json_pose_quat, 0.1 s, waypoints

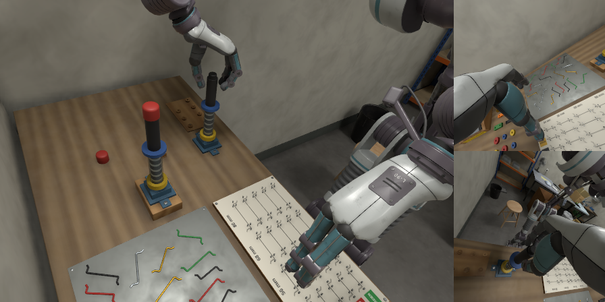R 488 -359 230, 1 2 -100, -93 38 0, 38, tips 21 29 153, 34 87 155, 9 88 154. L 585 143 256, 0 0 -100, -100 0 0, 119, tips 21 13 152, 30 -130 154, 6 -130 154. Base. Camera 874 216 644, -46 -56 -69, -83 55 11
{"right": {"position": [0.488, -0.359, 0.230], "rotation": [0.008, -0.558, 0.830, 0.006], "gripper": 0.038, "thumb": [0.021, 0.029, 0.153], "index": [0.034, 0.087, 0.155], "middle": [0.009, 0.088, 0.154]}, "left": {"position": [0.585, 0.143, 0.256], "rotation": [0.001, -0.707, 0.707, 0.001], "gripper": 0.119, "thumb": [0.021, 0.013, 0.152], "index": [0.030, -0.130, 0.154], "middle": [0.006, -0.130, 0.154]}, "base": [0.000, 0.000, 0.000]}

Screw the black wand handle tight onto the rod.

{"right": {"position": [0.487, -0.359, 0.230], "rotation": [0.003, -0.806, 0.592, -0.001], "gripper": 0.039, "thumb": [0.022, 0.029, 0.153]}, "left": {"position": [0.584, 0.143, 0.256], "rotation": [0.000, -0.707, 0.707, 0.000]}, "base": [0.000, 0.000, -0.001]}
